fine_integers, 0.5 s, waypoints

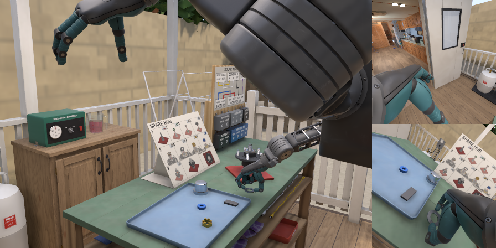R 462 -179 900, 0 0 -100, 95 31 0, 21, tips 17 21 107, 17 71 108, 6 44 64, -10 42 57. L 336 520 1424, 48 -5 -88, -18 -98 -5, 96, tips 15 12 123, 21 -106 124, 4 -106 125, -13 -107 122. Base. Camera -222 785 1421, 73 -65 -21, -67 -75 2
46200,-17855,89971,18419,25446,-33,2093,1688,2145,10673,1669,7087,10814,613,4389,6400,-994,4182,5687,33585,52034,142362,-30290,2907,-7795,9600,1502,1196,12309,2111,-10564,12424,399,-10618,12530,-1256,-10692,12153,0,0,0

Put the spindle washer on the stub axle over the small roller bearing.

52218,-25718,97109,18900,25180,-63,595,1663,2719,10476,1775,6378,10578,612,4461,6331,-992,4239,5564,33596,52013,142353,-30291,2902,-7797,9600,1500,1195,12310,2111,-10563,12425,399,-10616,12531,-1257,-10692,12153,13,0,-2
